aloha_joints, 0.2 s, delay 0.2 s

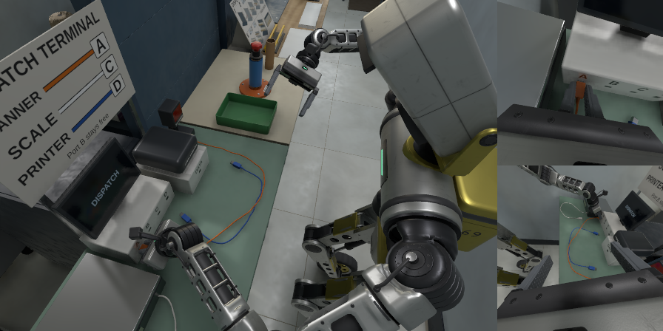R joints 55 92 -47 123 -37 55 -86, 360 -211 267, 23 84 -49, 91 0 42, 110. L joints 49 38 -52 88 31 -63 -138, 626 239 53, 69 1 -72, 1 -100 0, 17. Torso joints 373. Base. Camera 279 437 778, 18 -60 -78, -96 -29 0
[0.858, 0.669, -0.905, 1.529, 0.533, -1.096, -2.404, 0.15, 0.957, 1.607, -0.817, 2.147, -0.648, 0.953, -1.493, 1.00, 0.373, 0.000, 0.000, 0.000]

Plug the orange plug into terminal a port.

[0.873, 0.645, -0.908, 1.475, 0.527, -1.066, -2.420, 0.00, 0.957, 1.599, -0.816, 2.141, -0.653, 0.956, -1.489, 1.00, 0.373, 0.000, 0.000, 0.000]
